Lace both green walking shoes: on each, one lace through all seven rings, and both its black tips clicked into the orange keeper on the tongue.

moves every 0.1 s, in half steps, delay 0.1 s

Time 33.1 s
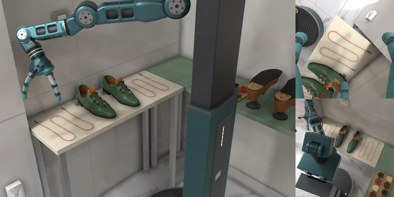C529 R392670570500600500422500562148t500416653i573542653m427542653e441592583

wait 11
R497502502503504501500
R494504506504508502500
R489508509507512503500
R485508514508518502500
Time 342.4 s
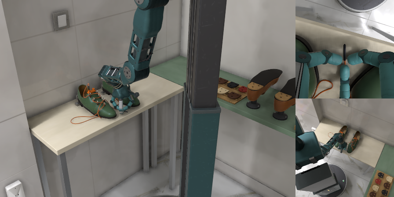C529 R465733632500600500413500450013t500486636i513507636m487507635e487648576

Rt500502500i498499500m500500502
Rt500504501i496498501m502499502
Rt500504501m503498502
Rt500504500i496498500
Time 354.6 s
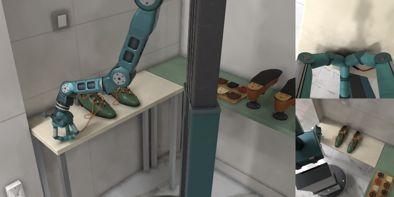C529 R408732571511599506576487563003t500491636i509505636m492505636e474647563

Rt500496500
Rt500498500m498501500
hold
hold
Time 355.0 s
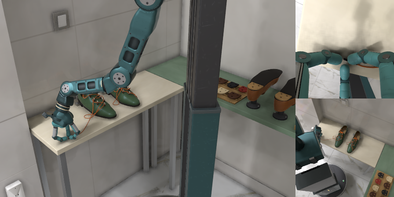C529 R408732572511599506576487564013t500485636i513508637m487507637e474647563

hold
R503484501500492500500
R507472503499478498500
R513476508496444498500
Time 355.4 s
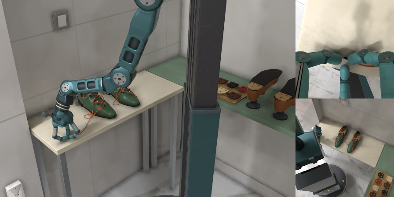C529 R408730572511599507574487566014t500485636i513508637m487507636e475647563

R517490515491410497500
R520494520487390501500
R520492520483390506500
R518496517484410508500
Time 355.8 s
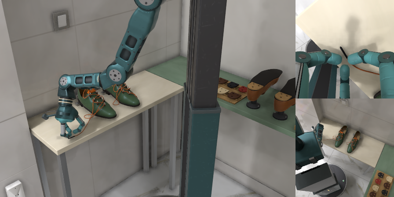C529 R412727575506600506520493598014t500485636i513508637m487507636e471645567

R516500514488438508500
R512502507493468504500
hold
hold
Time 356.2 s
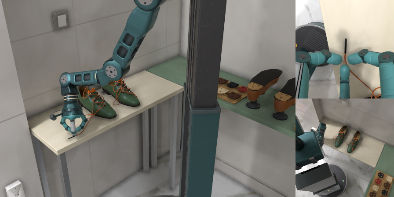C529 R415727577500600500482500598014t500485636i513508637m487507636e467643571

hold
R497512499500502500500
R496520498502504499500
R497524499500504500500
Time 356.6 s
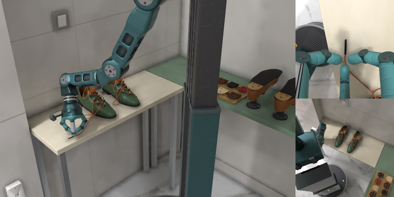C529 R414728577500600500483500599014t500485636i513508637m487507636e467643571

R500522500
R501518502
R500514500501502502500
R500508500
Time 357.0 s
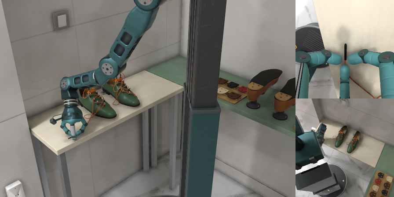C529 R414733577500600500485500599014t500485636i513508637m487507636e464641572

hold
R500504500
Rt500503500i497498500m501500502
Rt500505500i496497500m503498502
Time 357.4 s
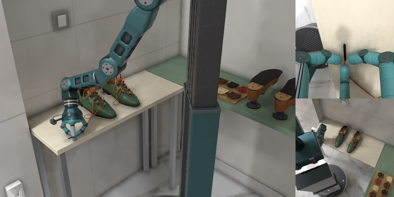C529 R414733577500600500485500599013t500485636i513508637m488507635e464641572

Rt500505500i496497500
Rt500505500i496497500m503498501
Rt500505500i496497500m503498501
Rt500505500i496497500
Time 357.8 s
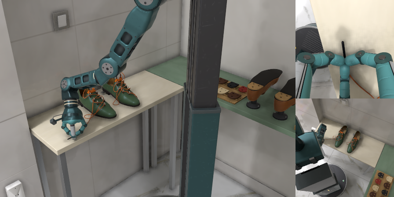C529 R414733577500600500485500599002t500492636i508505637m492505635e463641572

Rt500505500i495497500m501500502
Rt500501499i495497499m499501501
Rt500502498i498499498m501500500
Rt500505496i494497495m504498497
